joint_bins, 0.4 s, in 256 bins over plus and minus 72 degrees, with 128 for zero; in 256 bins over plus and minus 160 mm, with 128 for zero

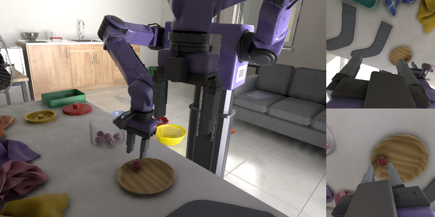R joints 99 3 59 79 -54 -81 -96, 496 10 853, 2 -12 -99, -16 98 -12, 39. L joints 132 12 21 62 2 -89 38, 625 241 1074, 0 0 -100, 0 -100 0, 94. Torso joints 760. Base. Camera 963 430 1234, -77 -54 -35, -58 81 5

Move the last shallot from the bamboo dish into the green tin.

128 128 128 128 128 128 128 105 128 128 128 128 128 128 128 255 128 128 128 128
